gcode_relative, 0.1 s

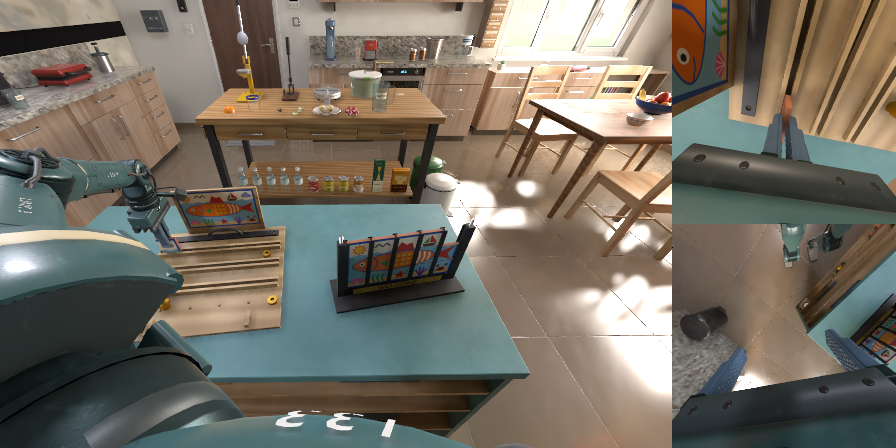R 320 -240 418, 0 0 -100, 0 100 0, 110. L 278 750 70, -1 1 -100, -76 -65 0, 7. Base. Head 34 40. Camera 100 48 584, 63 43 -64, 56 -83 0

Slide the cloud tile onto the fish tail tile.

T2 G91 G1 X1.2 Y-3.1 Z21.0 A0.0 B0.0 C0.0 S0.0
